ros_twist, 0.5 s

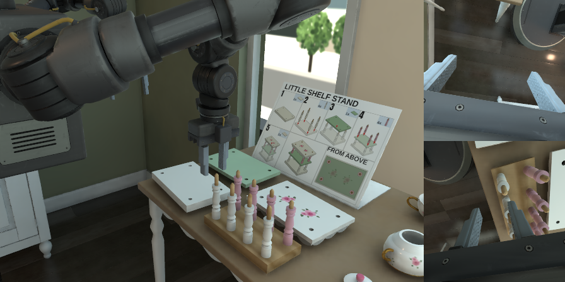R 407 -213 182, 0 1 -100, 100 1 0, 41. L 420 296 243, 0 -20 -98, -100 0 0, 110. Base. Camera -40 -841 567, 53 76 -38, 82 -57 1

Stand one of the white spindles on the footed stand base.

right_twist: {linear: {x: -0.001, y: -0.002, z: 0.000}, angular: {x: 0.00, y: 0.00, z: 0.00}}
right_gripper: {position: 0.041}
left_twist: {linear: {x: 0.001, y: -0.001, z: 0.001}, angular: {x: -0.01, y: 0.00, z: 0.00}}
left_gripper: {position: 0.110}
cmd_vel: {linear: {x: 0.026, y: 0.000}, angular: {z: 0.080}}
